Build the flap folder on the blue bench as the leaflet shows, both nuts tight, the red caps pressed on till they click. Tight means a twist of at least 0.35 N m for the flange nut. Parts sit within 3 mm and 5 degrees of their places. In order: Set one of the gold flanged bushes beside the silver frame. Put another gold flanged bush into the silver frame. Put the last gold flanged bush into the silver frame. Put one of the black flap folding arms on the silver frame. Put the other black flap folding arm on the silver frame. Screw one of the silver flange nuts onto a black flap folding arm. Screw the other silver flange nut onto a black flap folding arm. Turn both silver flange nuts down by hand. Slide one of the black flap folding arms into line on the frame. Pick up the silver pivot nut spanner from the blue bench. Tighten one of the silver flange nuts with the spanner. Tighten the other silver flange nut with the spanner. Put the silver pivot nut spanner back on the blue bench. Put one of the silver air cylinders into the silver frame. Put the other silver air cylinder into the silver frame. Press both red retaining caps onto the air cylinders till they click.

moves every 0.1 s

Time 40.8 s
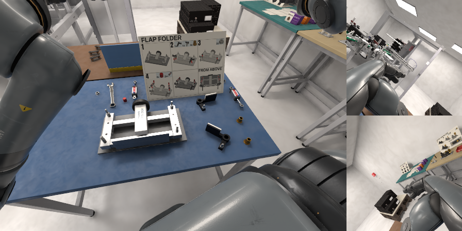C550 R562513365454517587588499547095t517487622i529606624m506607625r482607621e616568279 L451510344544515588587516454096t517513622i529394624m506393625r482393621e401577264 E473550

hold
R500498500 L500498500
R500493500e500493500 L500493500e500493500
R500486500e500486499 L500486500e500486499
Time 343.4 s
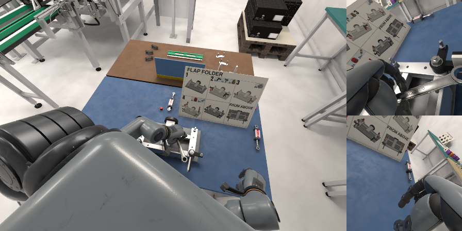C558 R568652268500600502565499576011t517527624i525566625m506544574r487540567e548606159 L505669318502600498418501442005t517470607i525441608m506456570r487459562e413605256 E536558

Lt501494498i500505498m500500497r500500497
L500499500m500500497r500500497
L500498500e503502494
L500497500i500506497m500500497r500499498e506503490
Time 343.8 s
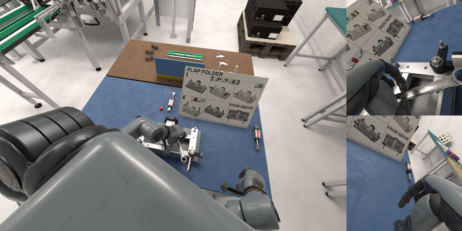C558 R568652268500600501565499576011t517527624i525566625m506544574r487540567e548606159 L505668318502600498418501442005t517469607i525441609m506456567r487459558e414605255 E536558

L500497500e506502490
L500497499e504501493
Lm500499498r500499499
hold
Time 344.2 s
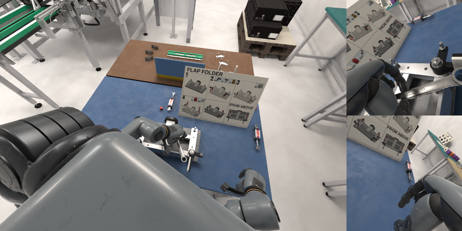C558 R568652268500600502565499576011t517527624i525566625m506544574r487540567e548606159 L505667318502600498418500442005t517469607i525441609m506455564r487458557e415606252 E536558

hold
hold
L501493500e502500496
L501487500e505501491
L500481500e508502487
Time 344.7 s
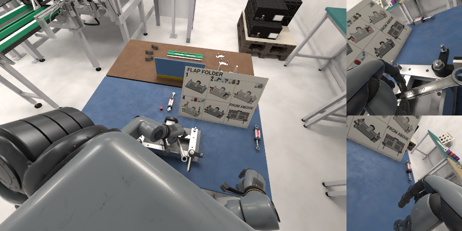C558 R568652268500600501565499576011t517527624i525566625m506544574r487540567e548606159 L505665318502600498418501442005t517469607i525441609m506455563r486458557e417606250 E536558

L499476502e511503486
L493477515500502500500e510505497
L487482528500504500500e502506515
L483489538500505500500e494505529
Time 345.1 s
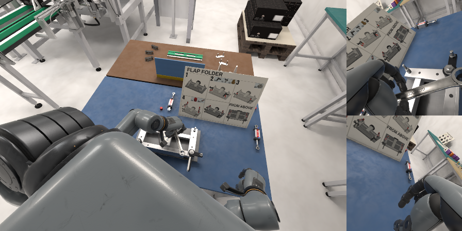C558 R568653269500600502565499576011t517527624i525566625m506544574r487540567e548606159 L502656325502600498417501445005t517469607i525441608m506455563r486458557e419608251 E536558

L480494543500505500500e492504535
L479497544500505500500e493502535
L479498544501505500500e495501535
L480498544501505500500
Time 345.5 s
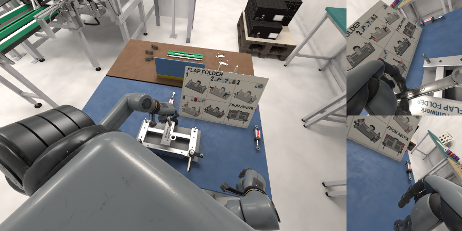C558 R568652268500600502565499576011t517527624i525566625m506544574r487540567e548606158 L494654343502600498413501451005t517469607i525441608m506455563r486458557e417609265 E536558

L480498544501505500500
L480499543501505500500e496494536
L479500544500505500500e497493536
L479500544500505500500
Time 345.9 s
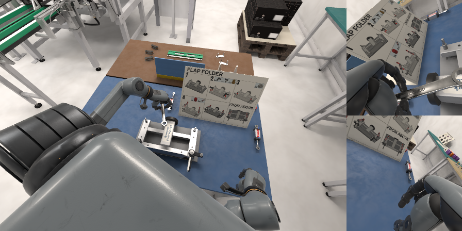C558 R568652268500600502565499576011t517527624i525566625m506544574r487540567e548606159 L485654362502600498409501458005t517469607i525441608m506455563r486458557e416607281 E536558

L480500544501505500500
L480499544501505500500
L479499543501505500500
L480501543501505500500
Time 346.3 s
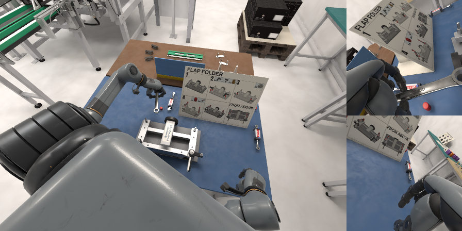C558 R568652268500600502565499576011t517527624i525566625m506544574r487540567e548606159 L476654382503600498406502466005t517469607i525441608m506455563r486458557e420604297 E536558

L480504542501504500500
L482512539501504501500
L485521532501504501500
L490528521
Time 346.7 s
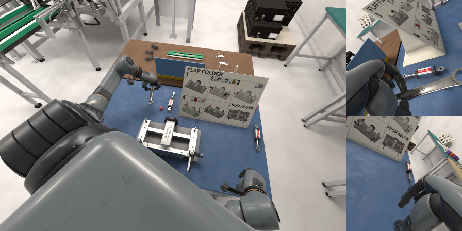C558 R568652268500600502565499576011t517527624i525566625m506544574r487540567e548606158 L468659398503600498404502472005t517469607i525441608m506455563r486458557e427600312 E536558

L495534511
L498538504
L499537500
L500531499
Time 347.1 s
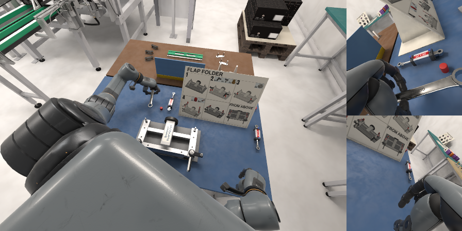C558 R568652268500600502565499576011t517527624i525566625m506544574r487540567e548606159 L466674401503600498404502473005t517469607i525441608m506455563r486458557e436599318 E536558

L501525500
L500517500
L500512499
L500509500
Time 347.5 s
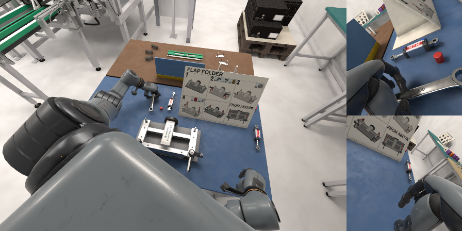C558 R568652268500600501565499576011t517527624i525566625m506544574r487540567e548606158 L466683401503600499404502473005t517469607i525441608m506455563r486458557e441597322 E536558

L500508500
L500505500
hold
L500500500500501500500
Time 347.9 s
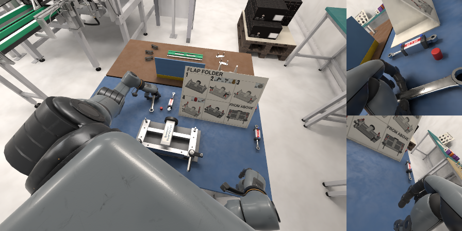C558 R568652268500600502565499576011t517527624i525566625m506544574r487540567e548606159 L466685401503600499404502473005t517469607i525441609m506455563r486458557e443596324 E536558

hold
hold
Lt501496499i500505498
Lt500499500i500502500
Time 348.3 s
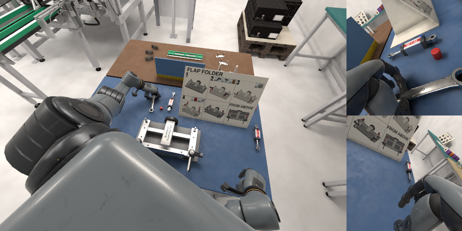C558 R568652268500600502565499576011t517527624i525566625m506544574r487540567e548606159 L466685401503600499404502474005t517469607i525441609m506455563r486458557e444595325 E536558

Lt500501500i500499500
Lt500501500
Lt500502500i500498499
Lt500503500i500498500
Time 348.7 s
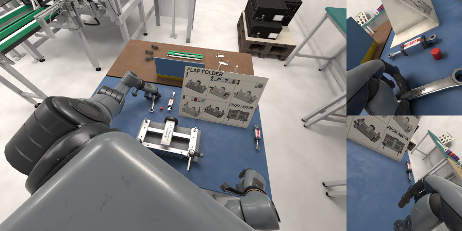C558 R568652268500600502565499576011t517527624i525566625m506544574r487540567e548606159 L466685401503600499404502474007t517471607i525439609m506455563r486458557e444595325 E536558

Lt500506500i500493500m500501502r500501502
Lt501509502i501492500m500501505r500501505
Lt501509501m500500506r500502506
Lm500500506r500501506
